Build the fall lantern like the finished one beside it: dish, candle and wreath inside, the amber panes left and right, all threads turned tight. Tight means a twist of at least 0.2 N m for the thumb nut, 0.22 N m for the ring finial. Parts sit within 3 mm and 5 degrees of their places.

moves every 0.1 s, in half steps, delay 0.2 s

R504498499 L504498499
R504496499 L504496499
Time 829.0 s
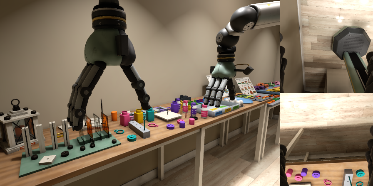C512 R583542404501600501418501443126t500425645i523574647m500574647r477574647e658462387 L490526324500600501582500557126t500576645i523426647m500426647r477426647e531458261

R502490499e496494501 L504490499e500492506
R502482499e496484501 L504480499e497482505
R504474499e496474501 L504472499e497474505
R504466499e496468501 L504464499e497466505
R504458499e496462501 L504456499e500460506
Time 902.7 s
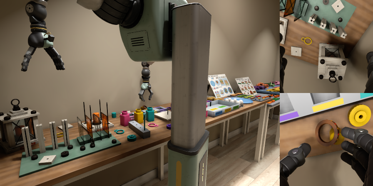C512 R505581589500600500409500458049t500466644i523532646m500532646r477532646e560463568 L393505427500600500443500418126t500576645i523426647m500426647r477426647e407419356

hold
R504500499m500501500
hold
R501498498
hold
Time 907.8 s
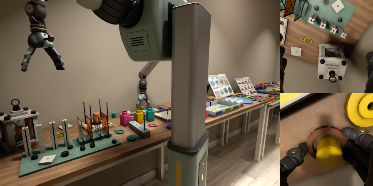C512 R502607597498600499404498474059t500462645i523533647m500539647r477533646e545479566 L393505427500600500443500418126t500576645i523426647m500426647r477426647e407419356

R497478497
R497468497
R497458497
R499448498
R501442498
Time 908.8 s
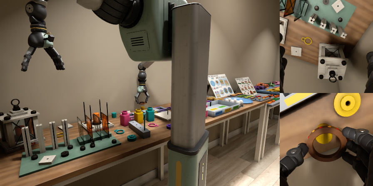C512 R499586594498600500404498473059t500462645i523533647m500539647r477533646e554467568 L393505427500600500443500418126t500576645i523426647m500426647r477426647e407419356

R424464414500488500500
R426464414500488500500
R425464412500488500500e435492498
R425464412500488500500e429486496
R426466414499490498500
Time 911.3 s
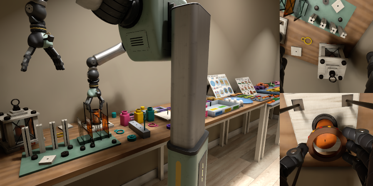C512 R421580508499600499422499437059t500462645i523533647m500539647r477533646e481471535 L393505427500600500443500418126t500576645i523426647m500426647r477426647e407419356

hold
hold
R504498501
R504508501
R506526500
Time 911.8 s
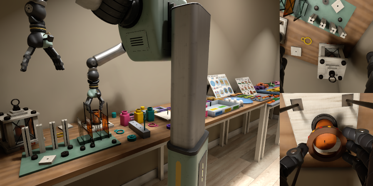C512 R421580508499600499423499437059t500462645i523533647m500539647r477533646e481471535 L392505427500600500443500418126t500576645i523426647m500426647r477426647e407419356

R506544500
R502550501
R502550501
R502546501
R504538501
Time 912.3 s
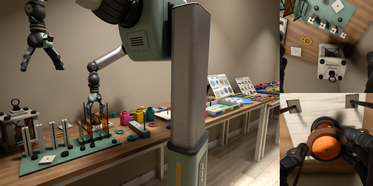C512 R422590508499600499423499437059t500462645i523533647m500539647r477533646e480479532 L392505427500600500443500418126t500576645i523426647m500426647r477426647e407419356

R504528499
R504516501
hold
hold
R506500500
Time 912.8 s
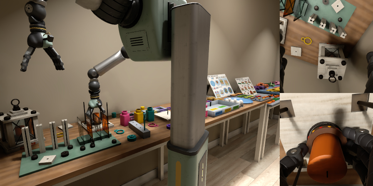C512 R422598508499600499422499437059t500462645i523533647m500539647r477533646e480483529 L392505427500600500443500418126t500576645i523426647m500426647r477426647e407419356

R507502502
hold
hold
hold
Rt500504500i500499500m500495500 Lt500496500i500504500m500504500r500504500
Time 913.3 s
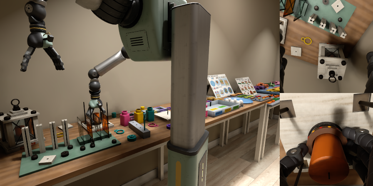C512 R422598508499600499422498437059t500462645i523533647m500539647r477533646e481483530 L393505427500600500443500418126t500576645i523426647m500426647r477426647e407419356

Rt500501500i500500501m500500501r500500501 Lt500493500i500507500m500507500r500507500
Rt500499500i500501500m500501500r500501500 Lt500490500i500510500m500510500r500510500
Rt500499500i500501500r500501500 Lt500489500i500510500m500510500r500510500
R504500499t500499500i500501500m500501500r500501500 Lt500490500i500505500m500505500r500505500
R504498499t500498500i500502500m500501500r500502500 Lt500494502i500503501m500503501r500503501
Rt500495500i500506500m500505500r500506500 Lt500505500i500500499m500500499r500500499
Rt500491500i500511500m500508500r500511500 Lt500503499i500504499m500504499r500504499
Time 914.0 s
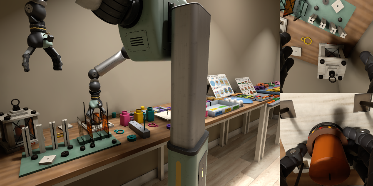C512 R422599508499600499422499437063t500460645i523534647m500541647r477534647e481483530 L392505427500600500443500418106t500562646i523438647m500438647r477438647e407419356

Rt500489500i500513500m500510500r500513500 Lt500499498i500503499m500503499r500503499
Ri500511500m500508500r500511500 Lt500496499
Lt500495501i500503501m500503501r500503501
Rm500501500 Lt500484502i500509501m500509501r500509501
Rm500499500 Lt500498500i500500501m500500501r500500501
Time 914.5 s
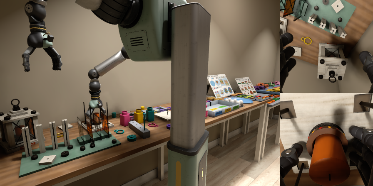C512 R422599508499600499422499437083t500450645i523547647m500551647r477548647e481483530 L392505427500600500443500418103t500562645i523442646m500442646r477442646e407419356

Li500498500m500498500r500498500
hold
hold
hold
hold
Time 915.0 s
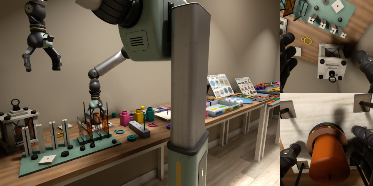C512 R422599508499600499422499437085t500449645i523549647m500551647r477549647e481483530 L392505427500600500443500418099t500559645i523442647m500442647r477442647e407419356

R504486499
R504462499
R502436501 L508504508500506500500
R502420501 L514516523500518500500
R504412501 L523530540500532500500
R504410501e501444520 L529542556500542500500
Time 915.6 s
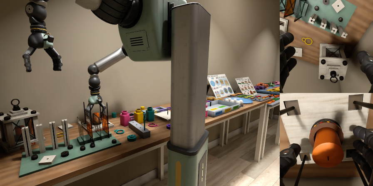C512 R422587508499600499423498437085t500449645i523549647m500551647r477549647e482476535 L393507429500600500438500421099t500559645i523442647m500442647r477442647e406419358

R505410503 L532552568501550502500
R505410503 L536558575501558502500
R515414511 L537554571502556499500e485506586
R528412522e522430527 L534550566502552499500e488512582
R549416537499500498500e537424538 L529540555502542501500e493512568
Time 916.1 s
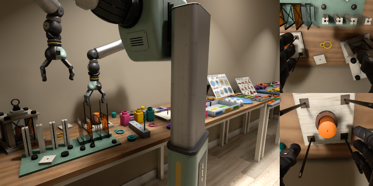C512 R423563509498600499423498437085t500449645i523549647m500551647r477549647e485462542 L401521447500600500409500458099t500559645i523442647m500442647r477442647e401420379

R566422553e555422546 L523530541502532501500e495514553
R576430563e568432548 L517518525502520499500e496510532
R577430565501500498500
R574432563e576444538
R568436557e576442530
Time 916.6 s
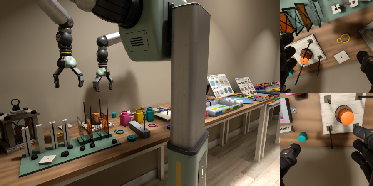C512 R440542524499600500423499437085t500449645i523549647m500551647r477549647e502442554 L406529456500600500401500483099t500559645i523442647m500442647r477442647e400422390

R560442548e568454522 L501498498
R545458536
R528476522
R513488509
hold
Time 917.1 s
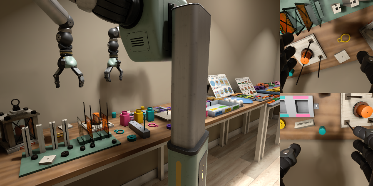C512 R453530536500600500423500437085t500449645i523549647m500551647r477549647e518432560 L406528456500600501402500483099t500559645i523442647m500442647r477442647e400423390

hold
hold
hold
hold
L501498498
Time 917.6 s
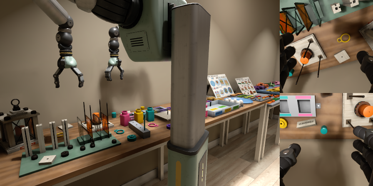C512 R454529536500600500423500437085t500449645i523549647m500551647r477549647e519432560 L406529456500600501402500483099t500559645i523442647m500442647r477442647e400423390

hold
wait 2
L501498498 B499500495
B496500481
B492501463
R506498500 B489502449
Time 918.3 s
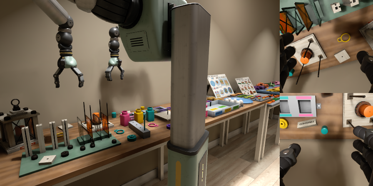C512 R456530537500600500421500438085t500449645i523549647m500551647r477549647e522432560 L406529458500600501401500485099t500559645i523442647m500442647r477442647e400423392

B489502445
B490501449
B492500461
B496500479
L495502497500500500500
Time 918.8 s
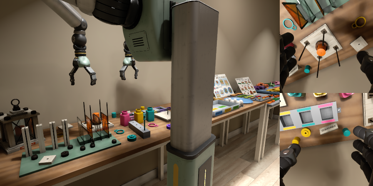C512 R483529545500600500411500454085t500449645i523549647m500551647r477549647e551432555 L420528476499600501400499503099t500559645i523442647m500442647r477442647e400423412

hold
hold
hold
hold
hold
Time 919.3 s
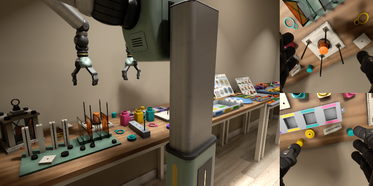C512 R483530545500600500411500455085t500449645i523549647m500551647r477549647e552432555 L419529477500600501400500504099t500559645i523442647m500442647r477442647e400423413

hold
hold
hold
hold
Lt500502500i500496499m500498500r500496499
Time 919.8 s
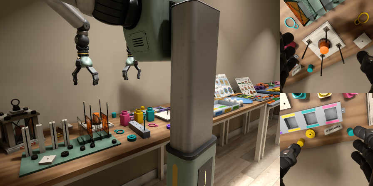C512 R483530545500600500411500455085t500449645i523549647m500551647r477549647e552432555 L420529477499600501400499504099t500559645i523442647m500442647r477442647e400423413

Lt500506501i500487498m500494501r500487498
Lt500509501i500472493m500488500r500472493
Lt500513500i500462485m500487500r500462485
Lt500509500i500471487m500490499r500471487
Lt500508499i500483490r500483490
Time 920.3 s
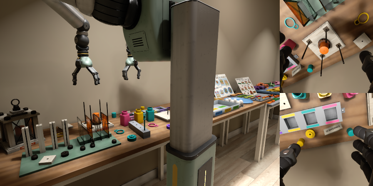C512 R484529545500600500411500455085t500449645i523549647m500551647r477549647e552432555 L420528477499600501400499504119t500568646i523417641m500431647r477417641e400423413

Li500493495r500493495
Li500495496r500495496
Lt500500499m500501500
L496508486500508500500t500496500m500504500
L490524471500518500500t500492500m500508500
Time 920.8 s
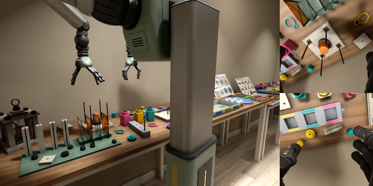C512 R483530545500600500411500455085t500449645i523549647m500551647r477549647e552432555 L420529477499600501400499504126t500575645i523398630m500427647r477398630e400423413

L482542453500530500500t500490500m500510500e477540467
L476556438500542500500t500489500m500511500e468560450
L471566427500548500500t500491500m500511500e469568438
L468568424500550500500t500493500m500511500e473574428
L469572421500552500500t500494500m500511500e477582419
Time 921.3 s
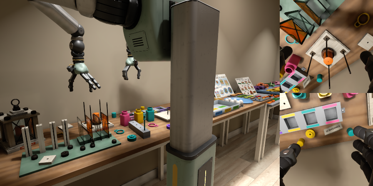C512 R483530545500600500411500455085t500449645i523549647m500551647r477549647e552432555 L414541465500600501406499534104t500562645i523398629m500441647r477398629e394434402

L469570421501554502500t500494500m500511500e489572424
L470568425501552502500t500493500m500511500e496558431
L472562433500548500500t500492499m500511500e502552435
L478548446500538500500t500492499m500512500e503538450
L485538458500528500500t500491500m500512500e503532464
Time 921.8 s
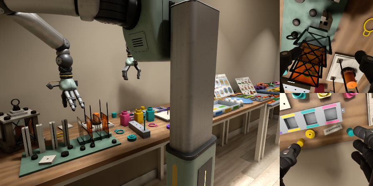C512 R483529545500600500411500455085t500449645i523549647m500551647r477549647e552432555 L405560445500600501432499573080t500554646i523398629m500457647r477398629e392452382

L492518477501516502500t500491500m500510500e503516479
Lt500491500m500505500e501510496
L502498499t500491500m500503500
Lt500491500
Lt500490500
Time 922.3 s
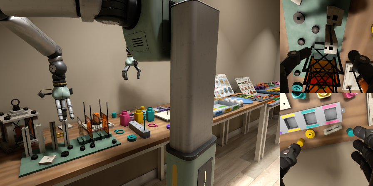C512 R483530545500600500411500455085t500449645i523549647m500551647r477549647e552432555 L402565439499600501443499582056t500542645i523398629m500468647r477398629e392456376

Lt500496499m500509498
L504498499t500499500m500501500
L504498501t500498500
Lt500497500
Lt500496500m500498500
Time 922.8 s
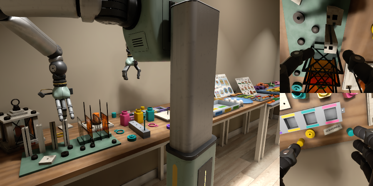C512 R483529545500600500411500455085t500449645i523549647m500551647r477549647e552432555 L403565439499600501442499582046t500536645i523398629m500472647r477398629e392456376

hold
hold
L499516504500502500500
L496534509500504500500
L496542507
L499544502
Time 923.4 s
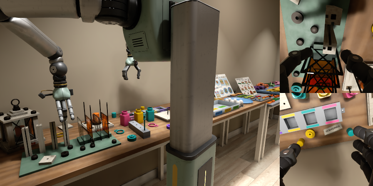C512 R483529545500600500411500455085t500449645i523549647m500551647r477549647e552432555 L402569440500600501443499582044t500532645i523398629m500470647r477398629e392458378

L502546499
L504546499
L504542499
L502534499
L502518499
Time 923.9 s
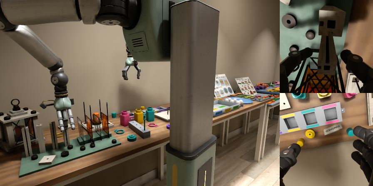C512 R483529545500600500411500455085t500449645i523549647m500551647r477549647e552432555 L402581441500600500444499583044t500532645i523398629m500470647r477398629e392464383

hold
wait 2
Lt500496500m500504500
Lt500493500m500507500
Lt500490500m500510500
Lt500488500m500511500
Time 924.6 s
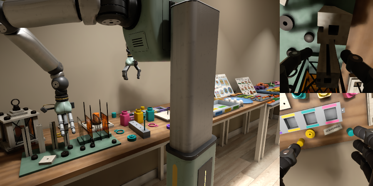C512 R483529545500600500411500455085t500449645i523549647m500551647r477549647e552432555 L402584441499600501444499583042t500531645i523398629m500472647r477398629e392465383

Lt500496500m500502500
Lt500491497i500502502m500514495r500502502
Lt500480492i500506505m500530486r500506505
Lt500469484m500543473
L502486499t500468483i500506505m500542472r500506505
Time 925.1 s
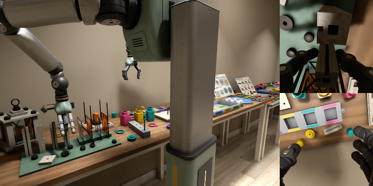C512 R483530545500600500411500455085t500449645i523549647m500551647r477549647e552432555 L402584441499600501444499583020t500521644i523398630m500483645r477398630e392465383

L502464499i500506505m500541473r500506505
L502434499t500470484i500507505r500507505
L502408499m500542473e500452484
L505392511i500505503r500505503e499450488
Re496498499 L510392529i500505503r500505503e498454509
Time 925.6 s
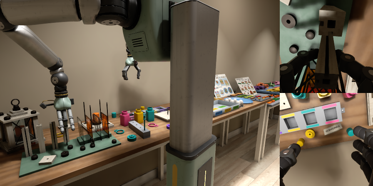C512 R483530545500600500411500455085t500449645i523549647m500551647r477549647e552432555 L402574441499600501444499583017t500519644i523408638m500484645r477408638e392459379

L516402554i500506504r500506504
L523418579498498501500
L528434598498496501500
L530448606499496498500e503468607
L533458609i500499499r500499499e513456614
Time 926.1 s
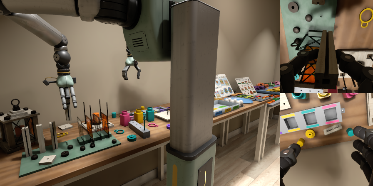C512 R483529545500600500411500455085t500449645i523549647m500551647r477549647e552432555 L405549454499600501443499582017t500519644i523415643m500484645r477415643e391448391

L532466605500498500500e522460616
L532472607501496502500
L533478609i500502501r500502501
L533486611502498499500
L532490614502498499500
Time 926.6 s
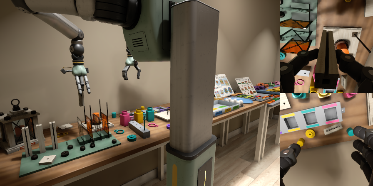C512 R483529545500600500411500455085t500449645i523549647m500551647r477549647e552432555 L413539484499600500440500580017t500519644i523415642m500484645r477415642e397440421

L531496612500496500500
L531498612
L532498607502498501500
L530498600502498501500
L523500579502498499500
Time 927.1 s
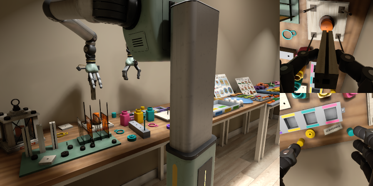C512 R483530545500600500411500455085t500449645i523549647m500551647r477549647e552432555 L422538515500600500439500579017t500519644i523417643m500484645r477417643e412443448

L514500552502498499500
L507502527
L503500510
L501498502
hold
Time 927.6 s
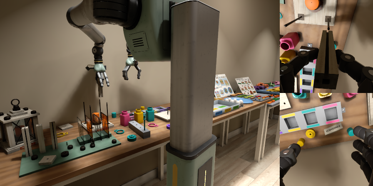C512 R484530545500600500411500455085t500449645i523549647m500551647r477549647e552432555 L427538531500600500437500578017t500519644i523417643m500484645r477417643e424446460

hold
hold
hold
hold
L498500492
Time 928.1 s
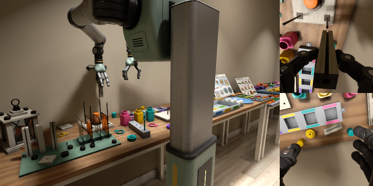C512 R484530545500600500411500455085t500449645i523549647m500551647r477549647e552432555 L427538532500600501437500578017t500519644i523417643m500484645r477417643e424446460

hold
L498498494
hold
hold
L496504491
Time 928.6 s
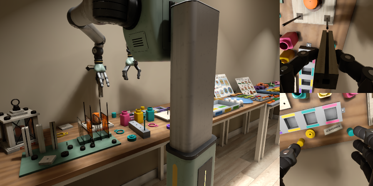C512 R484530545500600500411500455085t500449645i523549647m500551647r477549647e552432555 L426538532500600501437500578017t500519644i523417643m500484645r477417643e424446460

L491508488498500501500
L488510487498500499500
L489510488
L494508491
L498506494
L501506496
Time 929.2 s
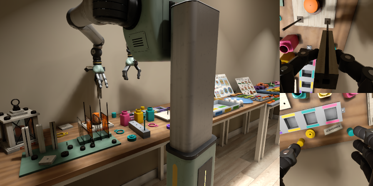C512 R484530545500600500411500455085t500449645i523549647m500551647r477549647e552432555 L424541530501600499437501578017t500519644i523417643m500484645r477417643e423447459

L501508496
L501510496
L501510496
hold
hold
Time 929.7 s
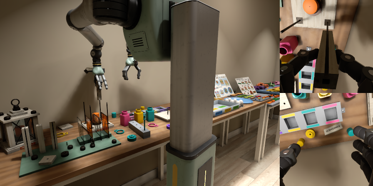C512 R484530545500600500411500455085t500449645i523549647m500551647r477549647e552432555 L424544530501600499437501578017t500519644i523417643m500484645r477417643e423449459

hold
L501506496
L501514496
L501518496
L501522496
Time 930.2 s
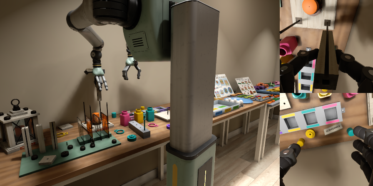C512 R484529545500600500411500455085t500449645i523549647m500551647r477549647e552432555 L424545530500600500437500578016t500518644i523417643m500484645r477417643e423449459

L499514498
hold
hold
L502496493
hold
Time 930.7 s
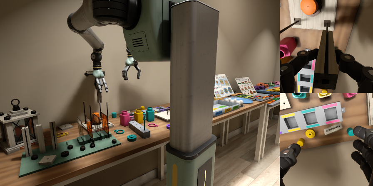C512 R484530545500600500411500455085t500449645i523549647m500551647r477549647e552432555 L424548530501600499437501578017t500518644i523417643m500484645r477417643e423452460

L499502496
L499516496e510506508
L501534496
L501548498
L501560498
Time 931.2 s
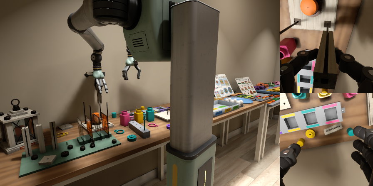C512 R484530545500600500411500455085t500449645i523549647m500551647r477549647e552432555 L424552530501600499437501578017t500518643i523417643m500484645r477417643e424453460

L501568496
L500570494
L501570496
L501568496
L501558496
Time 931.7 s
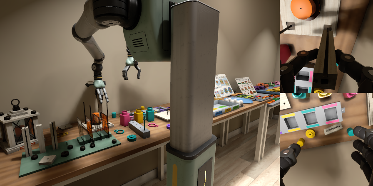C512 R484530545500600500411500455085t500449645i523549647m500551647r477549647e552432555 L423570530501600499437501578017t500518644i523417643m500484645r477417643e428465463

L501544496
L501530496
L500520494
L500510494
hold
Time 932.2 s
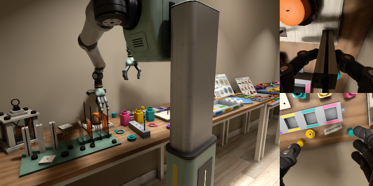C512 R484530545500600500411500455085t500449645i523549647m500551647r477549647e552432555 L423582530501600499437501578017t500518644i523417643m500484645r477417643e433474465

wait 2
Lt500484494m500524489
Lt500501500m500501500
Lm500500501
Lm500499500
Lt500500499
Lt500501500m500500499
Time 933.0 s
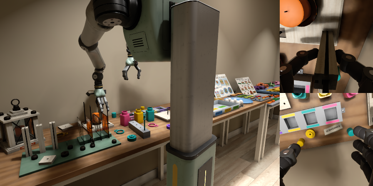C512 R484530545500600500411500455085t500449645i523549647m500551647r477549647e552432555 L423582530501600499437501578021t500520644i523417643m500482646r477417643e433474465

Lt500505500i500499499m500496499r500499499
Lt500511501i500490494m500490500r500490494
Lt500513501i500487492m500488501r500487492
Lt500508501i500487491m500492501r500487491
Li500491493r500491493
Li500493494
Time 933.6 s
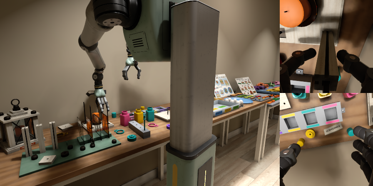C512 R484530545500600500411500455085t500449645i523549647m500551647r477549647e552432555 L423583530501600499437501578040t500530644i523408638m500472646r477408638e433474465

L501484496i500491493
L501460496
L498434494i500496496
L498418492i500498498
L495414481r500495496
